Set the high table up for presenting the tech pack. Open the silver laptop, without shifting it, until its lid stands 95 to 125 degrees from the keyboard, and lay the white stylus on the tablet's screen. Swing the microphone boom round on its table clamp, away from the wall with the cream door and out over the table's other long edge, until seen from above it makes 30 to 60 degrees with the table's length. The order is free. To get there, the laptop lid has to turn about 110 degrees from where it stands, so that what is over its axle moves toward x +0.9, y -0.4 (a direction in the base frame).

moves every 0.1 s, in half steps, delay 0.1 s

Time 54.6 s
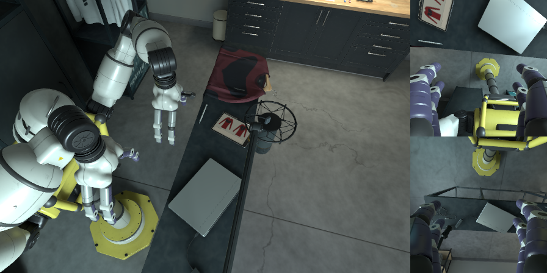C556 R426699333500600500517500598202t529383735i529616735m471616735r471384735e345658259 L465725423500600500483500402202t529617735i529383735m471383735r471617735e418674527

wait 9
L501502502t500499500i500501500m500501500r500499500
L506506511500494500500t500488500i500512500m500512500r500488500
L510514524500488500500
L519526542500480500500t500490500i500511500m500511500r500489500
L526536557500472500500t500494500i500511500m500511500r500489500e490518544
L531540565498466501500t500495500i500511500m500511500r500489500e490524552
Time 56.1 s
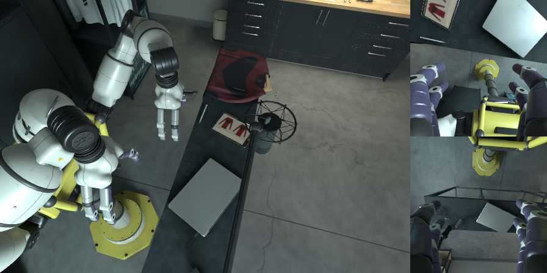C556 R426699333500600500517500598202t529383735i529616735m471616735r471384735e345658259 L467728428500600500492500400183t529604735i529396735m471396735r471604735e418676531

L532542569500464500500t500494500i500511500m500511500r500489500e509544558
L533544571500464500500t500493500i500511500m500511500r500489500e513548557
L532548569502464499500t500492500i500511500m500511500r500489500
L532546567502466499500t500492500i500511500m500511500r500489500e507546551
L530546568502466499500t500492500i500511500m500511500r500489500e513556550
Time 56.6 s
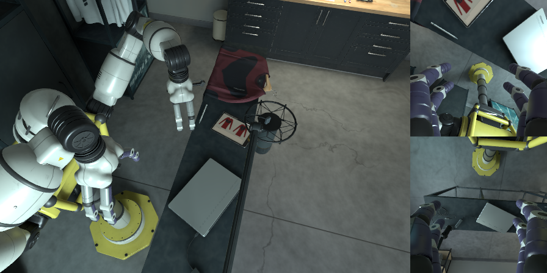C556 R426699333500600500517500598202t529383735i529616735m471616735r471384735e345658259 L476740447500600499526499403154t529593735i529414735m471414735r471586735e418686546

L533550571502464499500t500491500i500511500m500511500r500489500e504550549
L532552569503464501500t500491500i500511500m500511500r500488500e493536542
L531548565502466499500t500491500i500511500m500512500r500488500e502546542
L531548565502466499500t500490500i500512500m500512500r500488500e509558544
L532554567502464499500t500490500i500512500m500512500r500488500
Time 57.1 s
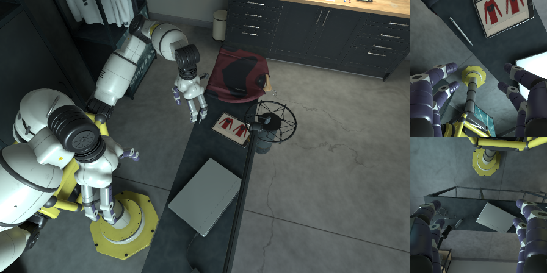C556 R426699333500600500517500598202t529383735i529616735m471616735r471384735e345658259 L484753465500600499557499418122t529579735i529431735m471431735r471568735e419699559

L532556567502464499500t500490500i500512500m500512500r500488500
L528554562502466499500t500489500i500512500m500512500r500488500
L527554560502466499500t500489500i500512494m500512493r500488493e502554535
L530558562502464499500t500488500i500512486m500512485r500488485e503558533
L529562560502464499500t500488499i500514477m500513477r500487477e495548529
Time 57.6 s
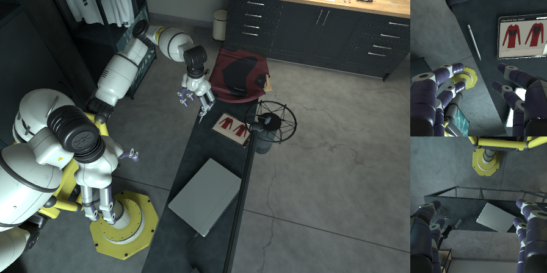C556 R426699333500600500517500598202t529383735i529616735m471616735r471384735e345658259 L492768483500600499581500442086t529562735i529450733m471451733r471549733e418714571

L526566557502466499500t500488493i500511483m500511484r500489484e491542529
L523566549504472499500t500488485i500510490m500510491r500490491e492538526
L519566538504480499500t500489483i500509498m500509498r500491498e493538523
L514562529502488499500t500488483i500506499m500506499r500494499e496542520
L508546518501494497500t500490490e501538515
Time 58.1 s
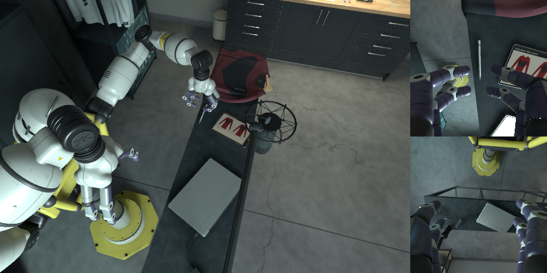C556 R426699333500600500517500598202t529383735i529616735m471616735r471384735e345658259 L499785497499600500595501467046t529541720i529470711m471470711r471530711e417726578

L503524508t500493495i500501500m500501500r500499500e501526510
L501510502t500505502i500501500e501512504
Lt500499499i500507498m500507498r500493498e501504502
Lt500495499i500501500m500501500r500499500
Lt500492497i500505498m500505498r500495498
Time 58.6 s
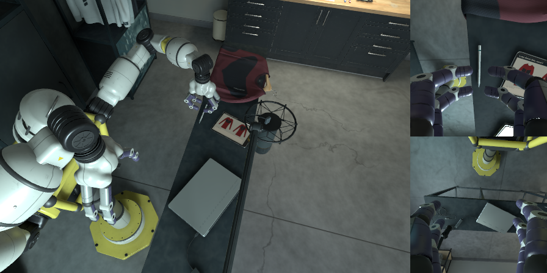C556 R426699333500600500517500598202t529383735i529616735m471616735r471384735e345658259 L500792500500600500595500470034t529534712i529474710m471474710r471526710e417732580

Lt500496500i500497501m500497501r500503501
hold
L500502500
L500512500
L501524502
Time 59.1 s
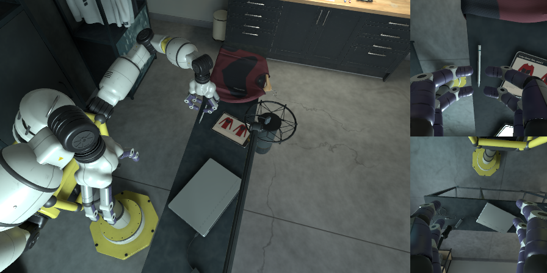C556 R426699333500600500517500598202t529383735i529616735m471616735r471384735e345658259 L500792500500600500595500470027t529527710i529474710m471474710r471526710e417732580

L501542504
L503554503
L501558502
L500554500e496516508
L500540500
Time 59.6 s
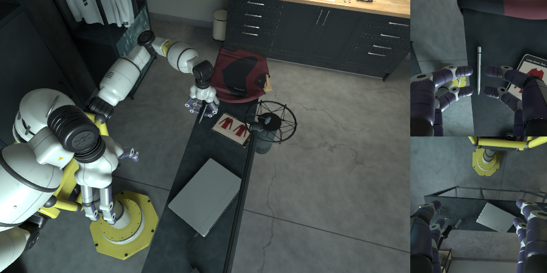C556 R426699333500600500517500598202t529383735i529616735m471616735r471384735e345658259 L501804500500600500595500470028t529527710i529474710m471473710r471526710e418737582

L500528500
L501516502
L501510502
hold
hold
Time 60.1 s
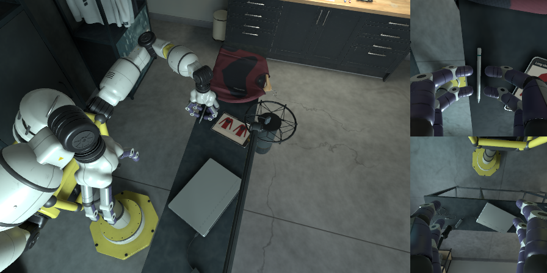C556 R426699333500600500517500598202t529383735i529616735m471616735r471384735e345658259 L501811501500600500595500470028t529527710i529474710m471473710r471526710e417739583

hold
L499504498
L499508498
L500508500e503512501
Li500499501m500499501
hold
Lr500501501
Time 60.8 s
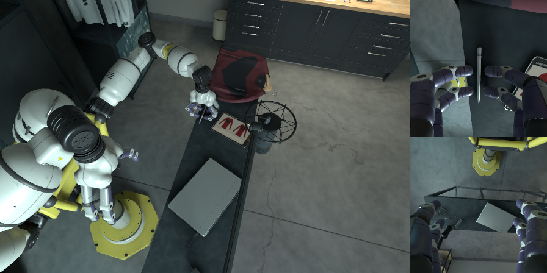C556 R426699333500600500517500598202t529383735i529616735m471616735r471384735e345658259 L501811500500600500595500470027t529527710i529474710m471474710r471526710e417741583

Lt500495501i500504501m500504501r500496501
L500504500
L500502500t500496500i500505500m500504500r500495500
L500502500t500497500i500505500m500505500r500495500
Lt500497500i500505500m500505500r500495500
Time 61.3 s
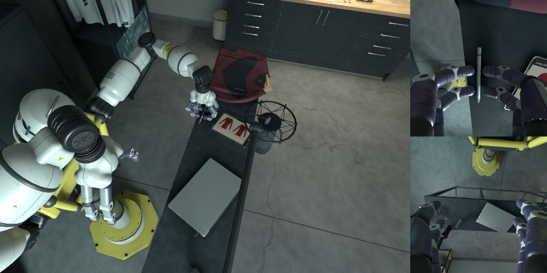C556 R426699333500600500517500598202t529383735i529616735m471616735r471384735e345658259 L501811500500600500595500470018t529522711i529478710m471478710r471522710e417741583

Lt500497500i500505500m500505500r500495500
Lt500497500i500505500m500505500r500495500
Lt500496500i500505500m500505500r500495500
Lt500496500i500505500m500505500r500495500
Lt500496500i500505500m500505500r500495500
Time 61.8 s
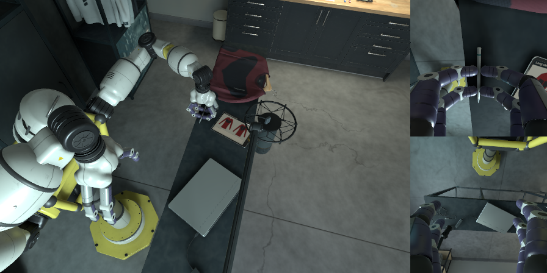C556 R426699333500600500517500598202t529383735i529616735m471616735r471384735e345658259 L501811500500600500595500470005t529516711i529486710m471485710r471514710e417741583

Lt500496500i500505500m500499500r500501500
Lt500500499i500501499m500502499r500498499
Lt500499498i500504497m500504497r500495497
hold
Lm500504498
Li500503498r500496498
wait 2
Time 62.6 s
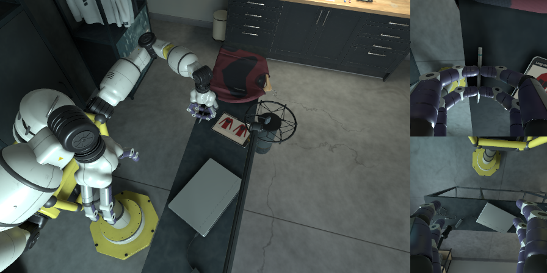C556 R426699333500600500517500598202t529383735i529616735m471616735r471384735e345658259 L501811500500600500595500470001t529515710i529488710m471487710r471513710e417741583

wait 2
L500500500
L500494500
L500486500
L500480500
L500478500
L505474496500504500500
L513470494500508500500
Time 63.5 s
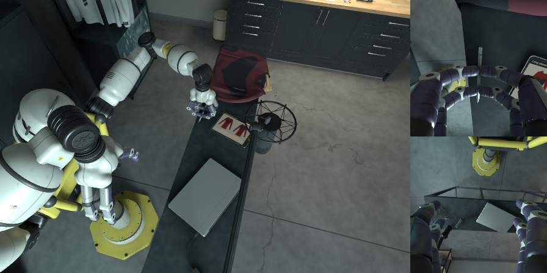C556 R426699333500600500517500598202t529383735i529616735m471616735r471384735e345658259 L501807500501600500595500470001t529514710i529488710m471487710r471513710e417740583

L521466487501518502500
L528466482501528502500
L533472478502536499500e526466470
L536476477502538499500
L538480474499536498500
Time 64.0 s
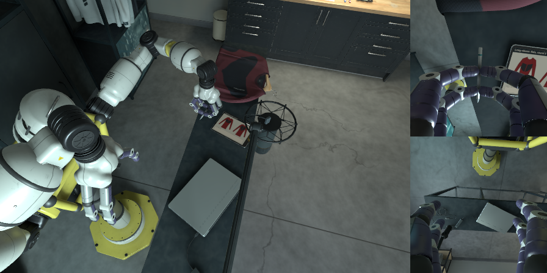C556 R426699333500600500517500598202t529383735i529616735m471616735r471384735e345658259 L506799497500600500587500451001t529514710i529488710m471487710r471513710e423733577

L540484474499538498500
L540488474501538497500
L540490474501538497500
L540490474499536498500e526482470
L540492474499536498500i500502499e525482468
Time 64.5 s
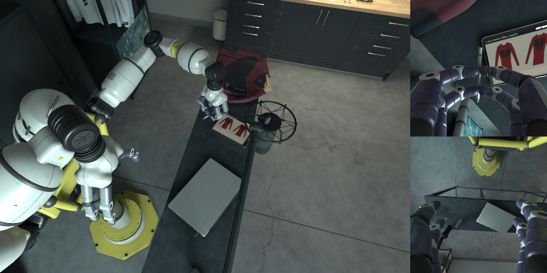C556 R426699333500600500517500598202t529383735i529616735m471616735r471384735e345658259 L517795490499600500564501423001t529514710i529488710m471487710r471513710e432728568

L541494473499538496500e527488467
L541498473499538496500e528494469
L541498473501536497500
L540498474501536497500
L539500472499536496500
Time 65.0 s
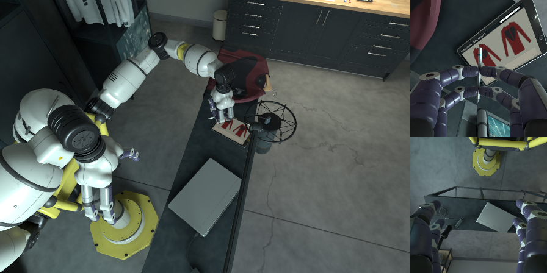C556 R426699333500600500517500598202t529383735i529616735m471616735r471384735e345658259 L528793483499600500532501405001t529514710i529488710m471487710r471513710e440725558

L540502474499536496500
L541504473501536496500
L543508472501536497500
L543514472499530498500e526498464
L541520473499524498500
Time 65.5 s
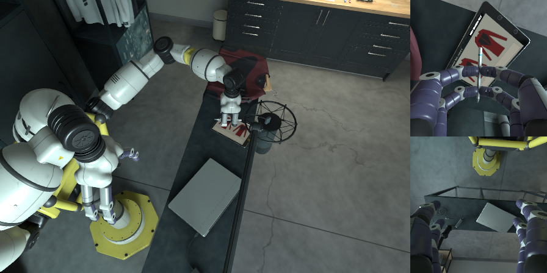C556 R426699333500600500517500598202t529383735i529616735m471616735r471384735e345658259 L539794475499600500497500400001t529514710i529488710m471487710r471513710e449725548

L531522481501514496500
L519522487
L507512496
hold
hold
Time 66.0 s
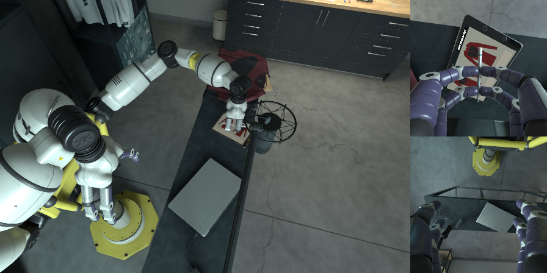C556 R426699333500600500517500598202t529383735i529616735m471616735r471384735e345658259 L546799471499600501485500401001t529514710i529488710m471487710r471513710e454726541

L500500500
hold
hold
L500508500
L500520500
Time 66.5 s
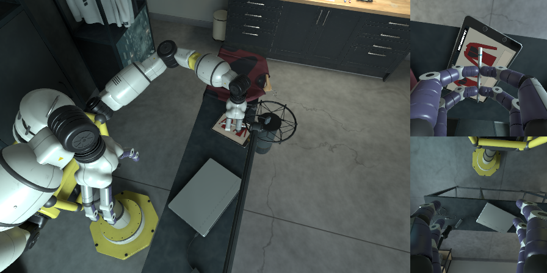C556 R426699333500600500517500598202t529383735i529616735m471616735r471384735e345658259 L547799471500600500485500401001t529514710i529488710m471487710r471513710e453726542

L501532502
L501538504
L501534502
L500526500
L500516500
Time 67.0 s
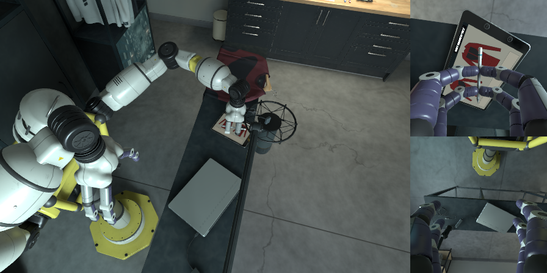C556 R426699333500600500517500598202t529383735i529616735m471616735r471384735e345658259 L547807471500600500485500401001t529514710i529488710m471487710r471513710e454729543

L498510501
hold
hold
hold
R509494495495496498500t500512500i500488500m500488500r500512500 L502500499t500499500i500501500m500502499r500498499
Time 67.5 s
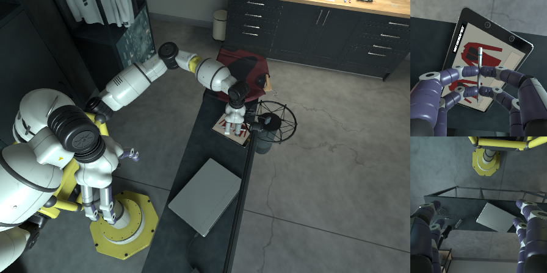C556 R426699333500600500517500598202t529383735i529616735m471616735r471384735e345658259 L546809471500600500485500401001t529514710i529488710m471487710r471513710e454730544

R518486492491492492500e519504506 Lt500501500i500501500m500501500r500499500
R530476488485486488500t500510499i500489499m500489499r500511499e528508507 Lt500502500i500498500m500498500r500502500
R538470481480482484500t500506499i500490499m500490499r500510499 Lt500505500i500495500m500495500r500505500
R542466479475478481500t500505500i500489500m500489500r500511500 Lt500510500i500487500m500488500r500512500
R543464479474476479500t500506500i500488500m500488500r500512500 L499498503t500516502i500481500m500482500r500518500
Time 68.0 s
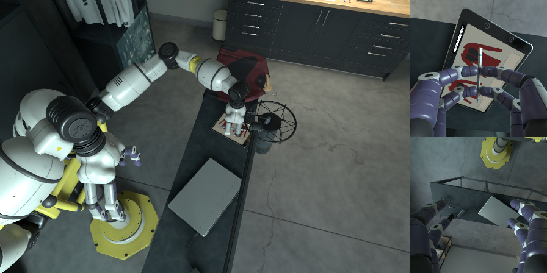C556 R434694329510599489506511599174t529399734i529598734m471598734r471402734e349659261 L547809471500600500485500401008t529518710i529485710m471484710r471516710e454730544

R545466478473478477500t500508500i500488500m500488500r500512500e489488523 L500488500
R548466475473478477500t500508500i500488500m500488500r500512500e484486520 L499478498t500507500e497486497
R545464476473478477500t500508500i500488500m500488500r500512500e483488512 L496468495500498500500e496482495
R545464476473478476500t500508500i500488500m500488500r500512500e480492505 L490462491498496501500e494482496
R546466474473478476500t500509500i500488500m500488500r500512500e478494499 L480452477497492499500
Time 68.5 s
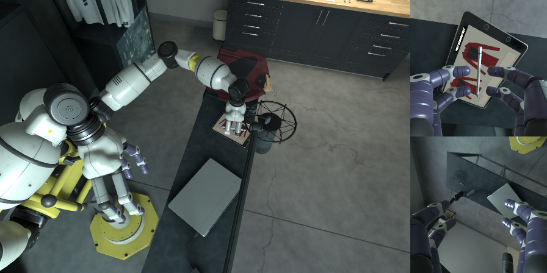C556 R447684322531591472488533594143t529411734i529580734m471580734r471420734e349657266 L546804470500600500486500401040t529533711i529468710m471467710r471533710e453728543

R546466474473478476500t500510500i500488500m500488500r500512500e478496493 L468442462495488498500
R546466474474478475500t500510500i500488500m500488500r500512500e478498484 L456438447492480496500
R546466474474476475500t500510500i500488500m500488500r500512500e478500478 L446444436489474498500
R546466474475476477500t500510500i500488500m500488500r500512500e478502474 L441454427487472498500
R548468475475476477500t500511500i500488500m500488500r500512500e479506469 L438464424487472498500
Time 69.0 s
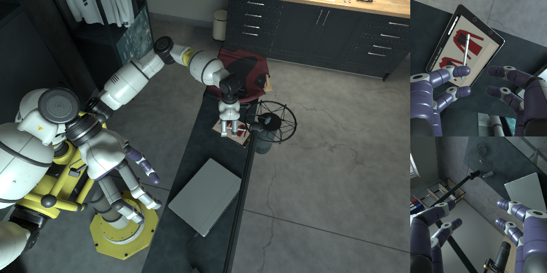C556 R461674314554575461478557579108t529427734i529561734m471561734r471439734e345656264 L536789457505600494504493400040t529533711i529467710m471467710r471533710e449722545

R548470473475476477500t500512500i500495500m500495500r500505500e488514460 L435472423487472498500
R550470472474476475500t500512500i500495500m500495500r500505500e506526443 L432476420484472497500
R547470471475476477500t500512500e516532435 L433482417484472497500
R550472472477476476500t500502500i500495500m500495500r500505500e523540431 L434488419484472497500
R552472472475476477500t500509499i500482497m500482497r500518497e515540433 L433492415483472500500
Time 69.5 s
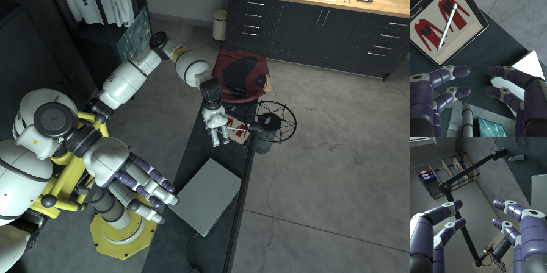C556 R475665307575554460476577559080t529446734i529551734m471551735r471449735e346661254 L519783436513598485531482407040t529533711i529467710m471467710r471533710e444715546

R551474470475476477500t500504499i500495499m500495499r500505499e501534441 L433494415483474500500
R552474472475476477500t500514498i500488497m500488497r500512497e491530442 L433498417484474497500
R552476472477476476500t500499501i500510502m500510502r500490502e492534439 L433502417484474497500
R550482474478476478500t500497501e494538441 L433506417484474497500
R552488474478476480500e497540442 L435512415484472497500
